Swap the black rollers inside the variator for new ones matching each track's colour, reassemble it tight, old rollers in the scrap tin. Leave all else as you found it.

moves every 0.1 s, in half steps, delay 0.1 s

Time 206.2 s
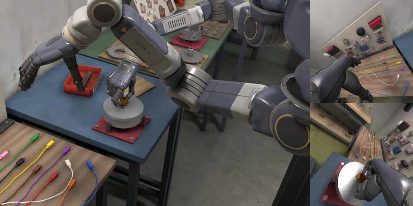C535 R488674494500600500452500412019t517523607i517571608m506544574r490541566l479539559e566605552 L452613422500600500600500492096t515512623i521394624m504394625r487393622l472396602e531615431

R500498494500390500500
R501498496500384500500e397500452
R504498496501384501500
R504498496501384501500e401480436
R504498496500388500500t500505499i500495500
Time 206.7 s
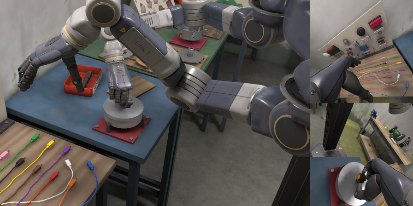C535 R488674493500600500550500413019t517523607i517571608m506544574r490541566l479539559e544608542 L451613422500600500600500492096t515512623i521394624m504394625r487393622l472396602e530615431

R503498497501406499500t500511499i501491500e430480440
R503498500503432500500t500507498i501494498m500500499r500500499l500500499
R501500501501464501500t500498500i500499500m499500500r500499500l500499500
R501502501501500501500t501504497i502490495m500500499r500500499l500500499
R503500500503548500500t501514494i503483492m500500497r500500497l501500497
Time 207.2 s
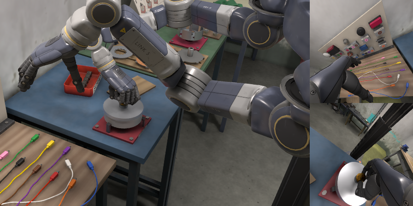C535 R488674493500600499591500459011t517528606i518565607m506543574r490540566l478539559e529604530 L452613422500600500600500492096t515512623i521394624m504394625r487393622l472396602e531615431

R501500501501586501500t502519491i504480489e549512547
R500500503500608500500t502521490i504479487m500500497r500500497
R500500503500616500500m500500497r500500497l501501498e589518563
R503500503500618500500t503523487i505476485m500500497l500501498
R504502501500618500500m500500497r500500497l500500498e602508552
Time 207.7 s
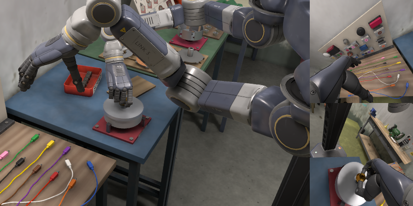C535 R488674493500600501528501404009t518530606i519564607m506544569r490540561l479540555e544608542 L452613422500600500600500492096t515512623i521394624m504394625r487393622l472396602e531615431

R504500501500614500500m500500497r500500497l500500498
R504500501500608500500e582480533
R504500498499588501500m500500497r500501498l500501498e550458523
R504500498499568501500e520444514
R504502498500558500500
